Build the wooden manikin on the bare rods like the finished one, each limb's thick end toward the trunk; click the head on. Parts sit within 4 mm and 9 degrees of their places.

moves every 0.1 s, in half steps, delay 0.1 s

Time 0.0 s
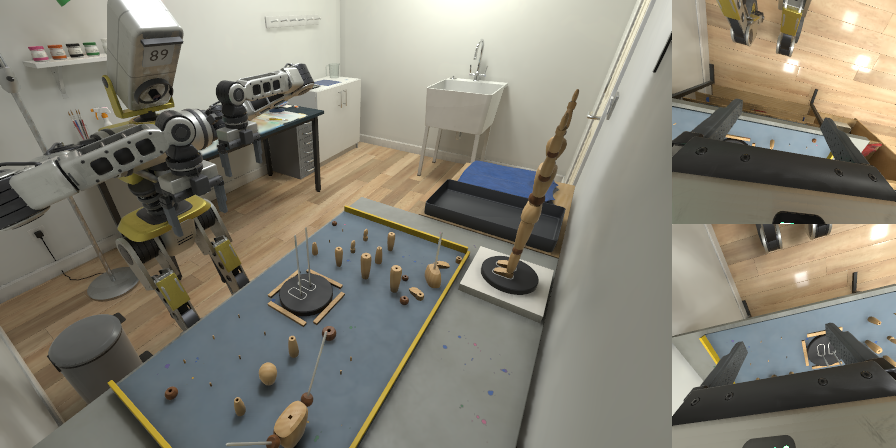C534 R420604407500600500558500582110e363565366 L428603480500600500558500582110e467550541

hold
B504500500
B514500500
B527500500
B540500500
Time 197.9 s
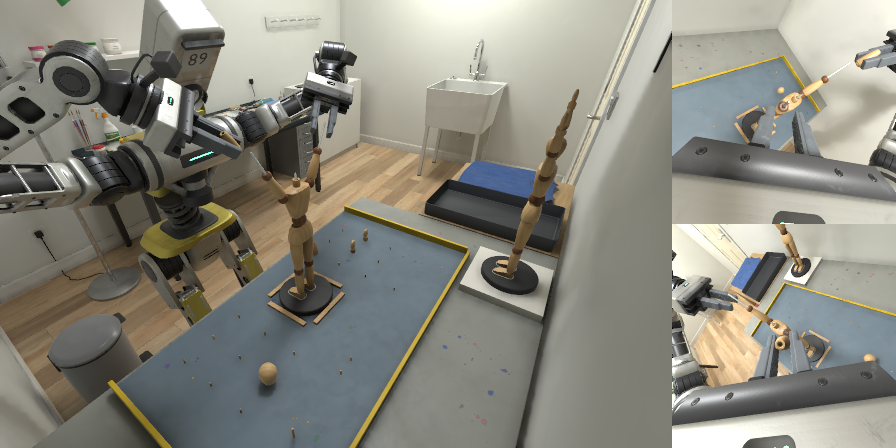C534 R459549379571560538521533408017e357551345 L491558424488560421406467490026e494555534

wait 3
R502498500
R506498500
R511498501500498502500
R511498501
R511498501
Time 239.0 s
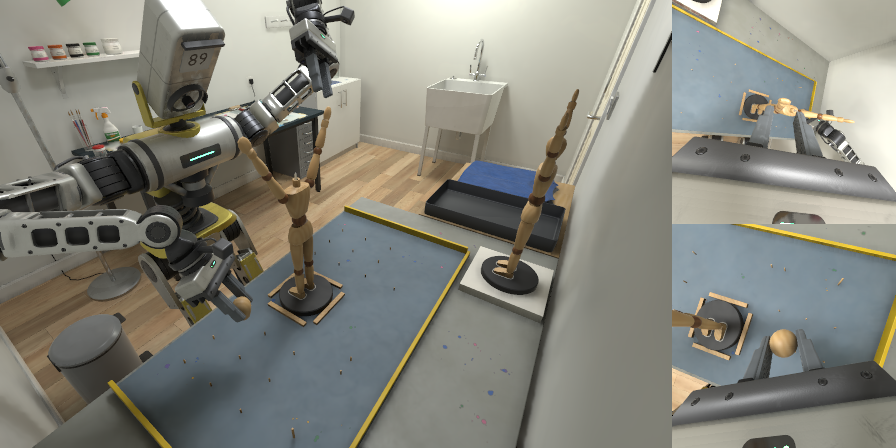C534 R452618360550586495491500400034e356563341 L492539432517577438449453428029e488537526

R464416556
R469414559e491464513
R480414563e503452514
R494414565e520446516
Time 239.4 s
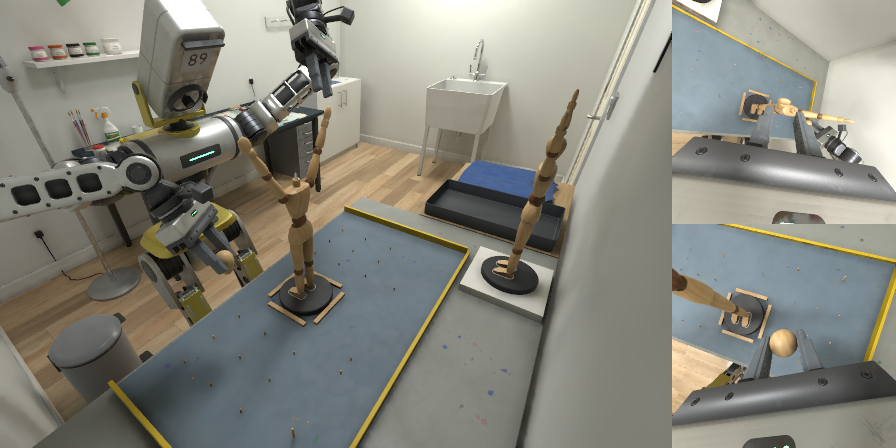C534 R445599373550587495491500400034e353556344 L492539432517577438449453428029e488537526

R511416567e540438519
R527420567e553432524
R543426566e565432531
R555432565e571436538
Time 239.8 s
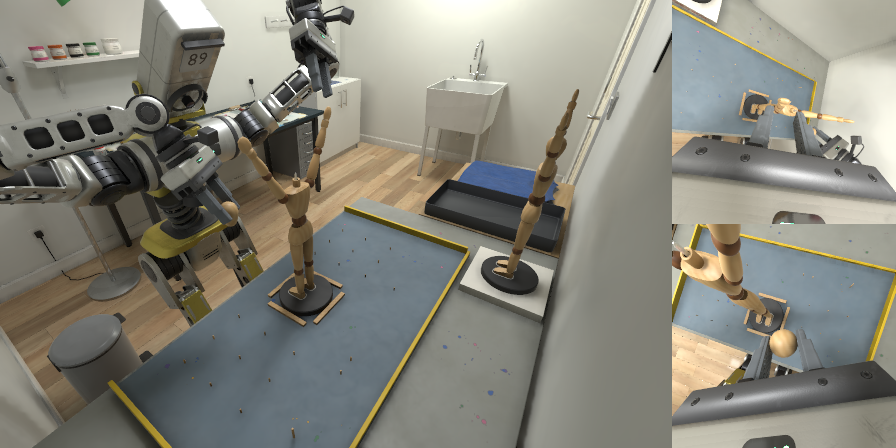C534 R450581387549587495491500400034e364541349 L492539432517577438449453428029e488537526

R567440562e577442543
R574446558
R573452552
R565460546
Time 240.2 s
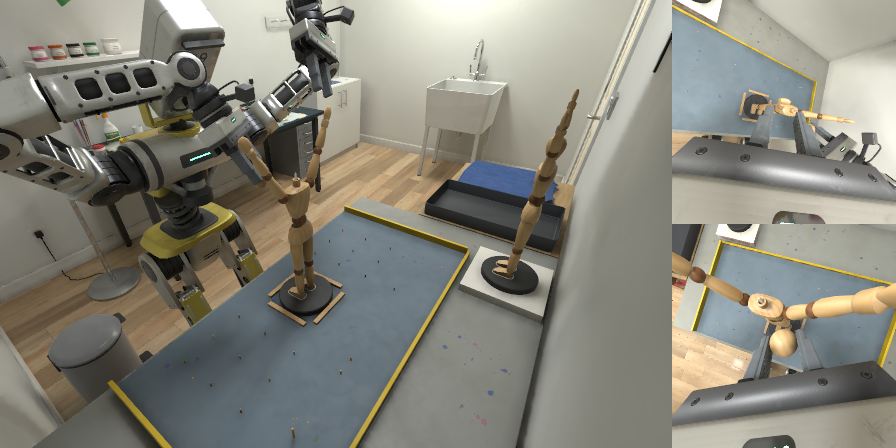C534 R466569400549587495491500400034e382530359 L492539432517577438449453428029e488537526

R550470535
R532480523
R515490509
R504498501
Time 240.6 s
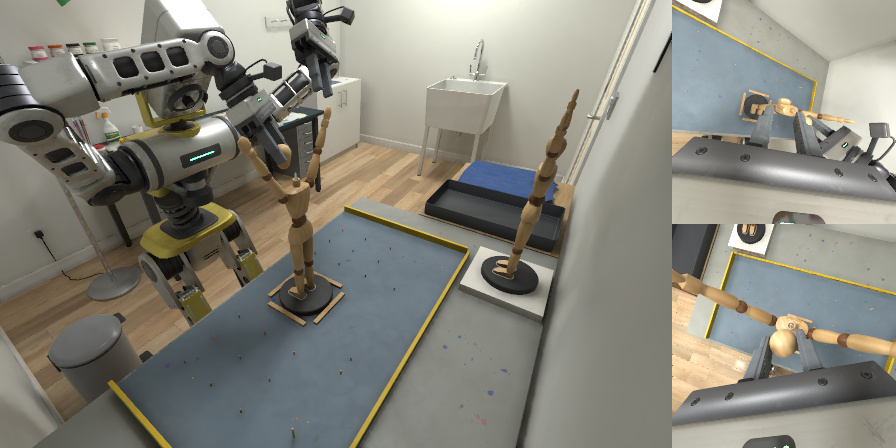C534 R473564406549587495491500400034e390528365 L492539432517577438449453428029e488537526

hold
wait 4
R501500498
R505500497
R509500494
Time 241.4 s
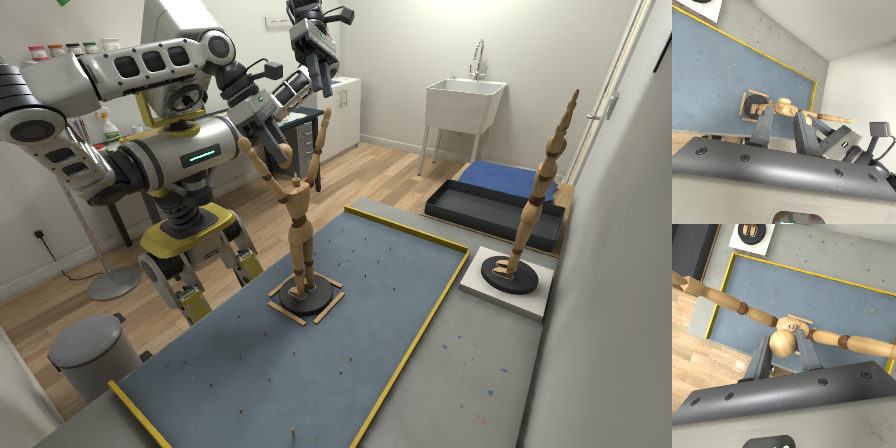C534 R474564405550587496491500400034e390528365 L492539432517577438449453428029e488537526

R509500494
R509500494
R509500494
R509500494
